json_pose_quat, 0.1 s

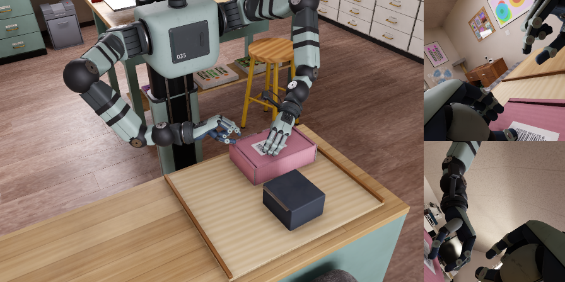R 531 -62 1024, 55 65 -52, 14 54 83, 6, tips 12 26 104, 13 53 105, 6 36 62, -8 34 55. L 567 22 973, 5 -57 -82, -76 51 -40, 24, tips 15 -20 105, 17 -57 105, 3 -57 105, -11 -58 102. Base. Camera 1296 -502 1683, -72 34 -60, 47 88 -5
{"right": {"position": [0.531, -0.062, 1.024], "rotation": [0.223, 0.199, 0.849, 0.435], "gripper": 0.006, "thumb": [0.012, 0.026, 0.104], "index": [0.013, 0.053, 0.105], "middle": [0.006, 0.036, 0.062], "ring": [-0.008, 0.034, 0.055]}, "left": {"position": [0.567, 0.022, 0.973], "rotation": [0.106, 0.407, -0.863, 0.280], "gripper": 0.024, "thumb": [0.015, -0.020, 0.105], "index": [0.017, -0.057, 0.105], "middle": [0.003, -0.057, 0.105], "ring": [-0.011, -0.058, 0.102]}, "base": [0.000, 0.000, 0.000]}

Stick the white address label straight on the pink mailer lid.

{"right": {"position": [0.529, -0.065, 1.032], "gripper": 0.019, "thumb": [0.012, 0.016, 0.104], "index": [0.013, 0.062, 0.105], "middle": [0.006, 0.036, 0.063], "ring": [-0.008, 0.034, 0.056]}, "left": {"position": [0.564, 0.035, 0.994], "rotation": [0.106, 0.408, -0.863, 0.279], "gripper": 0.052, "thumb": [0.013, 0.001, 0.104], "index": [0.017, -0.067, 0.105], "middle": [0.003, -0.067, 0.105], "ring": [-0.011, -0.068, 0.102]}}
